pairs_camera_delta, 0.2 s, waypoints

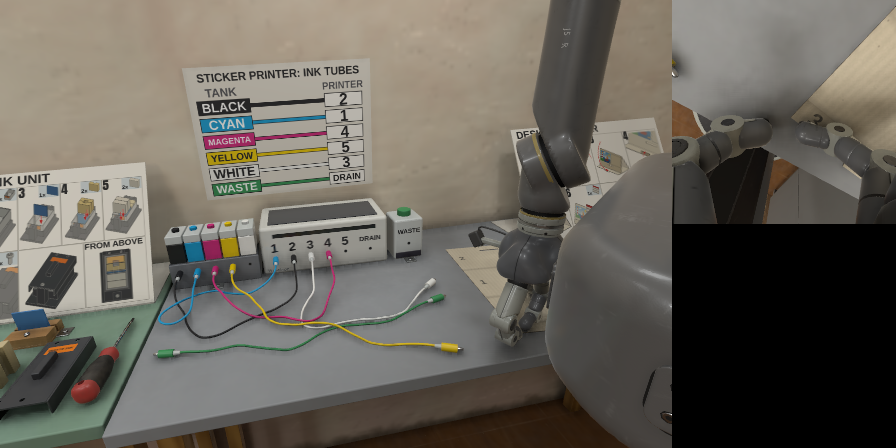R 296 175 590, 0 95 33, 77 -21 60, 19, tips 0 -22 158, 30 125 157, 0 20 160, -30 125 157. Base. Camera 405, -6 -93 -36

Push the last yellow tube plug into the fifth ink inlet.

position x=-4 y=-17 z=-8 rotation rx=-0.4 ry=-1.7 rz=-0.5 grip=-1 thumb thumb_x=+0 thumb_y=+0 thumb_z=+0 index index_x=+0 index_y=+0 index_z=+0 ring ring_x=+0 ring_y=+1 ring_z=-1 | base forward=+0 left=+0 turn_left=+0.0
